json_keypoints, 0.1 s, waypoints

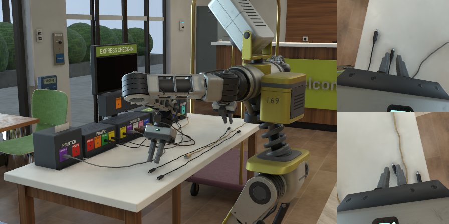R 386 -421 46, 7 -50 -86, -99 -14 0, 19. L 290 303 45, -6 50 -87, 99 13 0, 19. Base. Camera -657 1470 523, 59 -78 -20, -80 -60 0
{"right": {"points": [377.6, -361.6, 149.5, 405.0, -418.7, 45.8, 366.8, -424.0, 45.7]}, "left": {"points": [296.9, 243.0, 149.0, 309.1, 305.3, 45.2, 270.1, 300.3, 45.1]}, "base": [0.0, 0.0, 0.000]}

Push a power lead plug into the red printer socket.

{"right": {"points": [376.6, -361.8, 149.4, 405.0, -418.4, 45.7, 366.9, -424.4, 45.7]}, "left": {"points": [297.0, 243.0, 146.9, 309.1, 305.3, 43.1, 270.1, 300.3, 43.0]}, "base": [-0.1, 0.0, 0.000]}
